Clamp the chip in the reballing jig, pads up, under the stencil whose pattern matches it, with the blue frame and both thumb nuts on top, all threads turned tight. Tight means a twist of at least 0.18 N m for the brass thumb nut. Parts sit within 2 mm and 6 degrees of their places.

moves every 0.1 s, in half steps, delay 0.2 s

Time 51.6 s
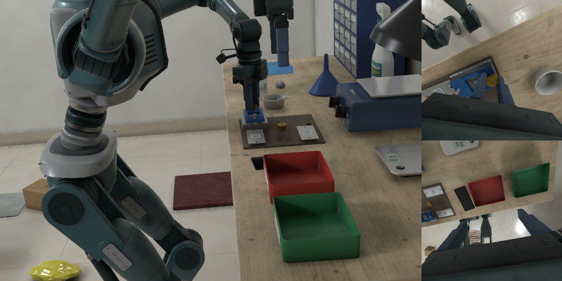C520 R528564540499600500501500400110e468511498 L519625659500600500575500566023e491547725

L500500500500618500500
L500500500500616500500e500496500
L500500500500618500500
L500500500500618500500
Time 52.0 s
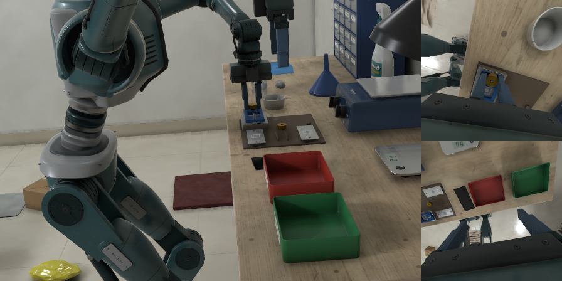C520 R528564540499600500501500400110e468511498 L519625659499600500599501488023e491547725

L500500500500618500500e500498500
L500500500502616500500
L500500500502618498500
L500500500500618500500e498496502
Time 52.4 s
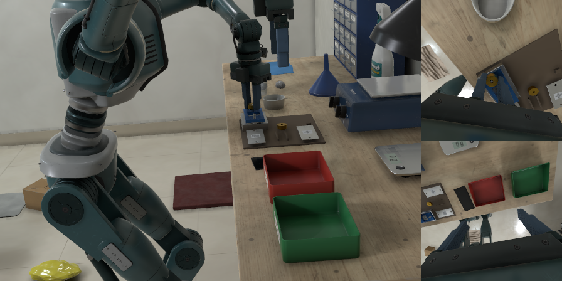C520 R528564541499600500501500400110e468511498 L519625659499600500556501417023e491547724

L500500500500612500500
L500500500500572500500
L500500500500530500500
hold
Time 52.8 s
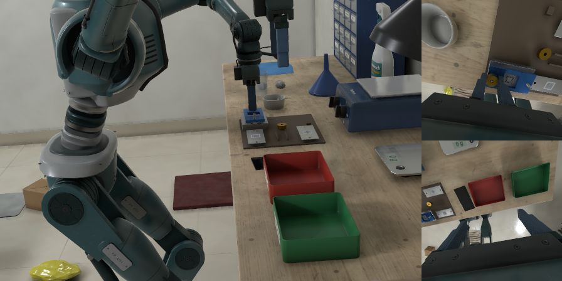C520 R528564540499600500501500400110e468511498 L519625659500600500482500402024e491547725

hold
L500500500500546500500
L500500500502590500500
L500500500502610500500e502494498
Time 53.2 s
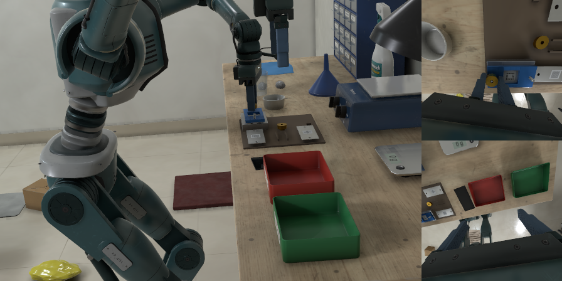C520 R528564540499600500501500400110e468511498 L519625659500600500466500406025e491547725

L500500500500602500500
L500500500500564500500
L500500500500526500500
hold
